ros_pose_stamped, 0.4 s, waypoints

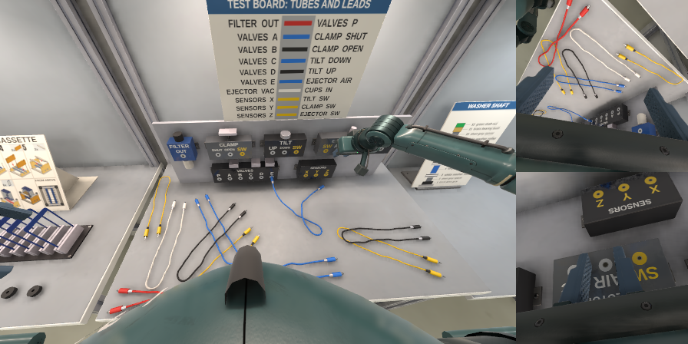R 581 -328 197, 59 -1 -80, 1 100 -1, 28. L 266 436 283, 19 -33 -92, 88 47 2, 110. Base. Head -3 45. Camera 111 -4 590, 71 -4 -71, -5 -100 0
right_pose: {position: {x: 0.5811, y: -0.3282, z: 0.1973}, orientation: {x: 0.002, y: 0.950, z: -0.004, w: 0.313}}
right_gripper: {position: 0.0280}
left_pose: {position: {x: 0.2664, y: 0.4364, z: 0.2834}, orientation: {x: 0.508, y: 0.839, z: -0.094, w: 0.171}}
left_gripper: {position: 0.1100}
base: {forward: 0.0000, left: 0.0000, turn_left: 0.000}
head: {pan: -0.051, tilt: 0.785}

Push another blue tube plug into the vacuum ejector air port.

right_pose: {position: {x: 0.5364, y: -0.3211, z: 0.2123}, orientation: {x: 0.043, y: 0.952, z: -0.017, w: 0.304}}
head: {pan: -0.053, tilt: 0.784}
